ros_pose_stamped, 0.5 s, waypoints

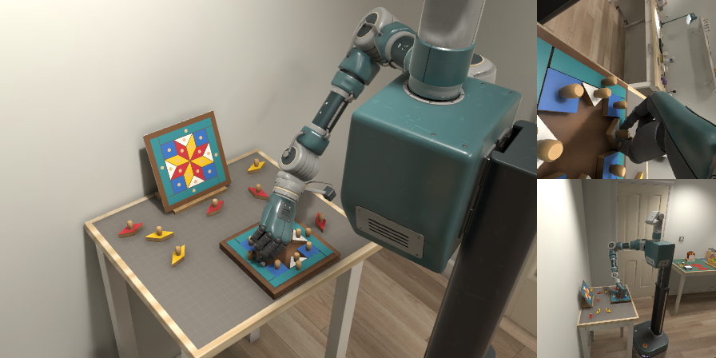R 361 -45 36, 38 38 -84, -67 74 2, 3, tips 15 32 124, 17 57 126, 6 44 68, -10 42 60, -21 40 54. Camera -163 673 923, 46 -65 -61, -80 -60 3
pose: {position: {x: 0.3613, y: -0.0447, z: 0.0361}, orientation: {x: -0.344, y: 0.897, z: 0.111, w: 0.256}}
gripper: {position: 0.0030}
thumb: {thumb_x: 0.0150, thumb_y: 0.0324, thumb_z: 0.1241}
index: {index_x: 0.0165, index_y: 0.0567, index_z: 0.1257}
middle: {middle_x: 0.0063, middle_y: 0.0440, middle_z: 0.0678}
ring: {ring_x: -0.0101, ring_y: 0.0415, ring_z: 0.0598}
little: {little_x: -0.0213, little_y: 0.0399, little_z: 0.0543}

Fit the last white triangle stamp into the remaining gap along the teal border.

pose: {position: {x: 0.3617, y: -0.0448, z: 0.0347}, orientation: {x: -0.344, y: 0.897, z: 0.111, w: 0.256}}
gripper: {position: 0.0051}
thumb: {thumb_x: 0.0150, thumb_y: 0.0312, thumb_z: 0.1241}
index: {index_x: 0.0162, index_y: 0.0587, index_z: 0.1257}
middle: {middle_x: 0.0063, middle_y: 0.0440, middle_z: 0.0679}
ring: {ring_x: -0.0102, ring_y: 0.0416, ring_z: 0.0598}
little: {little_x: -0.0208, little_y: 0.0399, little_z: 0.0544}
